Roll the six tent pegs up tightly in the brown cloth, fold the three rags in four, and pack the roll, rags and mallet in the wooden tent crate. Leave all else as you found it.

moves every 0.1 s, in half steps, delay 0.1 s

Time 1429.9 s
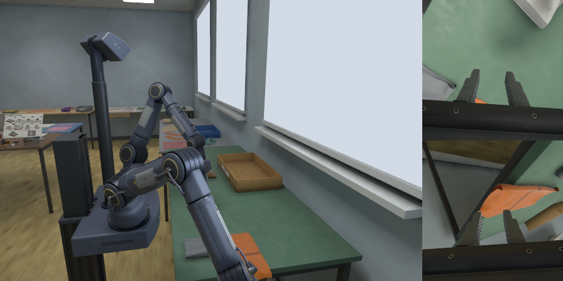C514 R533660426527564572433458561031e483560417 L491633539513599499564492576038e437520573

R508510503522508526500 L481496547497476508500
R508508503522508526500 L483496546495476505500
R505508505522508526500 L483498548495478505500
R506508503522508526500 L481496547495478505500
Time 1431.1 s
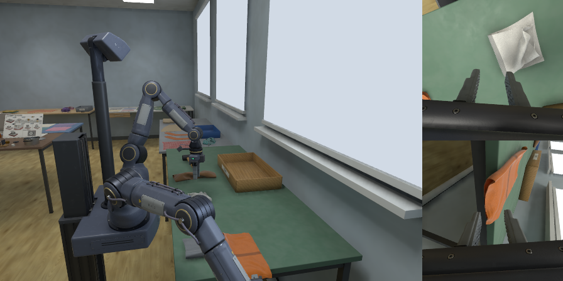C514 R539667428511533594484407534034e490595412 L481631568501600492518508598038e425519587

R502502500 L490498521497490504500
hold
L498500502500500500500
hold
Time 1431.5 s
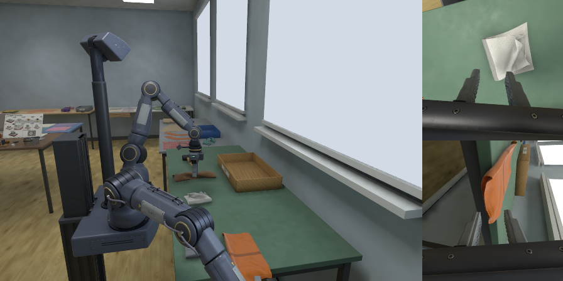C514 R540668428510526596494404527034e489602411 L480631574499599490510510599038e423519588

R499498504500502500505
R499500508502502500500
R500502510504500501500
R500504512
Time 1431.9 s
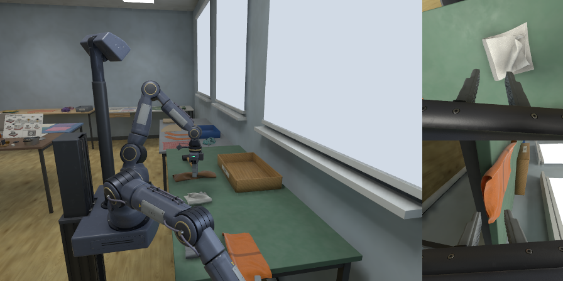C514 R541668428511526596495404526034e489602412 L480631574499600490510510599038e423519588

R498504512502500500508
R498502512502500500500
R500504512504500501500
R500504512
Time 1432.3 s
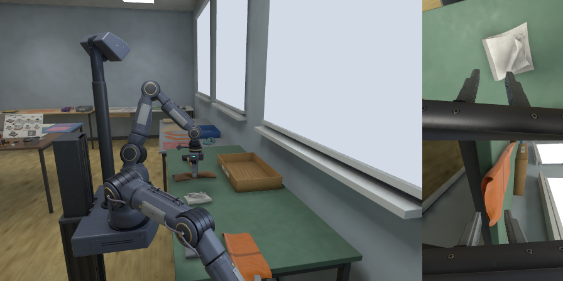C514 R541669430510524597495403524040e490604412 L480631574499600490510510599038e423519588

R498504510502500500500
R498502510502500500500
R500504512504500501500
R500504512
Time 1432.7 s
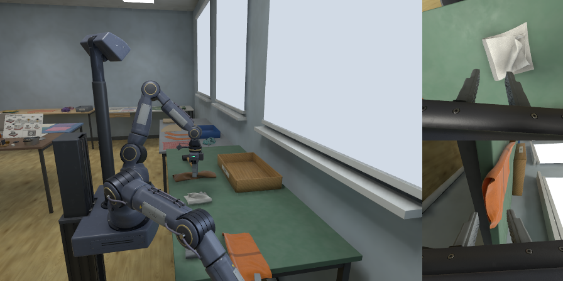C514 R541670432510522597496403522042e490605413 L480631574499600490510510599038e423519588

R500502512504500501503
R498502512
R498502512
R500500512502502500500
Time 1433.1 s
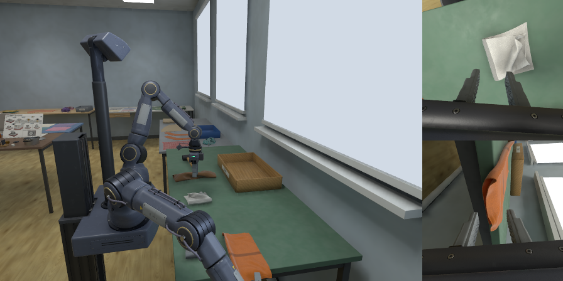C514 R541671435510519598496402519045e490607414 L480631574499600490510510599038e423519588

R500500512
R498500512502500500500
R498498512e499502496
R497498514e500496498
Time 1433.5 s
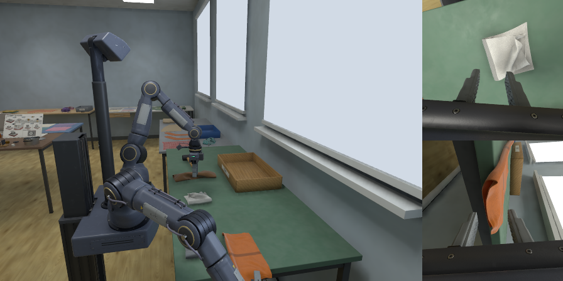C514 R542672437511518598497402518045e491607414 L480631574499600490510510599038e423519588

R498498512
R499500514
R500498512502500500500
R498498512
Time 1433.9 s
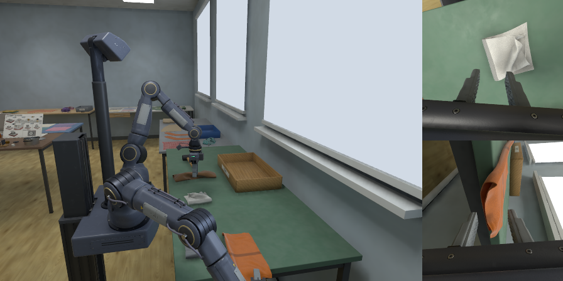C514 R542672440511518598497402518045e491606414 L480631574499600490510510599038e423519588

R497498514
R497498514
R498498512
hold
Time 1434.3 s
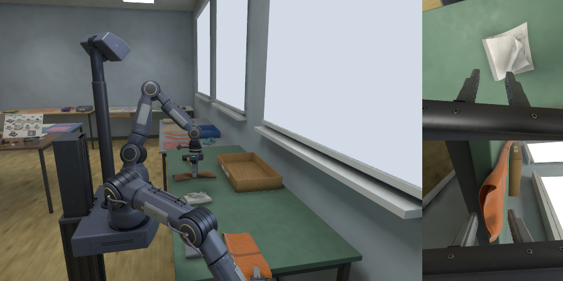C514 R542672442510517598497401517045e492605415 L480631574499600490510510599038e423519588

hold
hold
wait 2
R500498500
hold
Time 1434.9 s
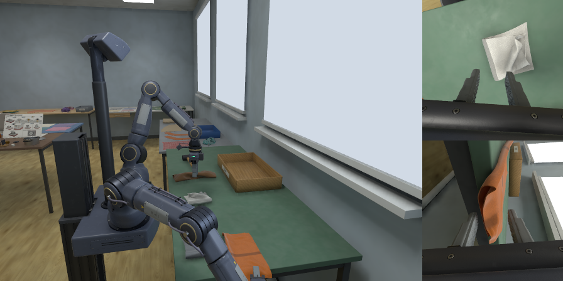C514 R542672443510517598497402517045e492604416 L480631574499600490510510599038e423519588

hold
R498496502500500498491
hold
R498494502500500500481
R498494502
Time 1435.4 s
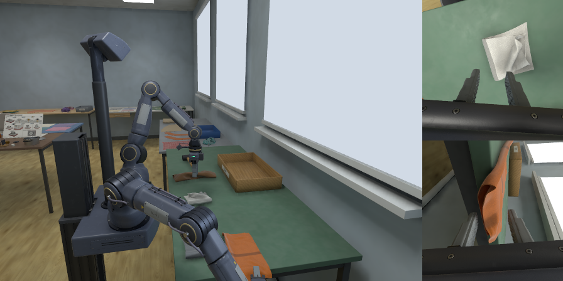C514 R542672443511516598496401517045e492605415 L480631574499600490510510599038e423519588

R497494504500500500476
R497494504
R498494502500500498492
R498494502
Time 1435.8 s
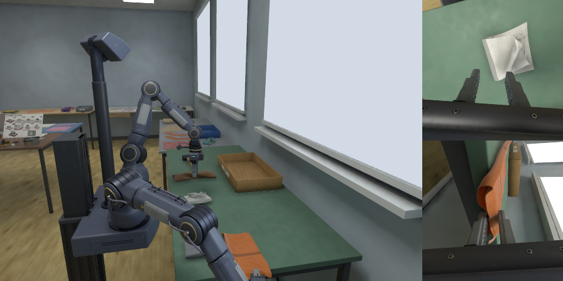C514 R542671443511516598497401517016e492603416 L480631574499600490510510599038e423519588

R496494501
hold
R498498502500500500497
hold
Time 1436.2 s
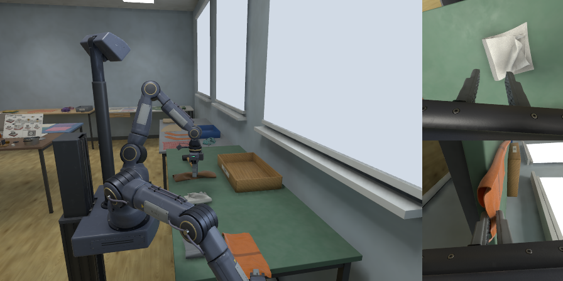C514 R542670443511516598496401517010e492603415 L480631574499600490510510599038e423519588

hold
R498496502500500500497
hold
R498498502500500500497
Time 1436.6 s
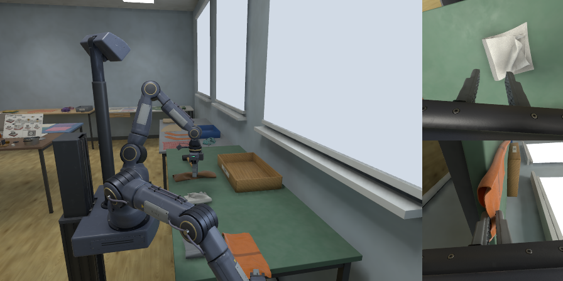C514 R542670443511516598496401516009e492603415 L480631574499600490510510599038e423519588

R498498502500500500497
R498498500500500500497
hold
hold
R497484504486500497500
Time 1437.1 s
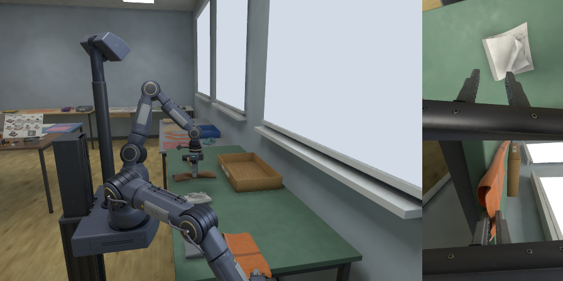C514 R542670443511516598496401517008e492603415 L480631574499600490510510599038e423519588

R497470506472500495500
R497462508467500494500
R496468511467500494497
R495472517467498494500
